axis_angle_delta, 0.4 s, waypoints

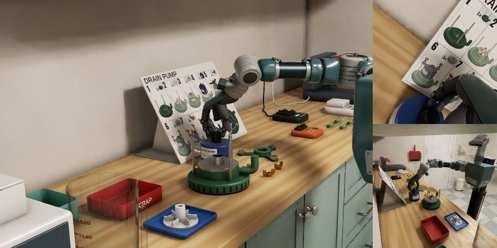R 645 -153 103, 0 0 -100, 100 0 0, 33, tips 15 23 124, 24 71 126, 6 71 125, -10 42 57, -22 42 52. Camera -275 1090 523, 62 -74 -25, -77 -63 -3

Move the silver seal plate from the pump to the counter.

position: -3.2 4.0 7.0; rotation: -0.36 0.93 -0.11 0.1; gripper: 4.3; thumb: 0.0 -0.5 0.0; index: 0.0 0.6 0.0; middle: 0.0 0.4 0.0; ring: 0.0 -0.3 0.7; little: 0.1 -0.2 0.6
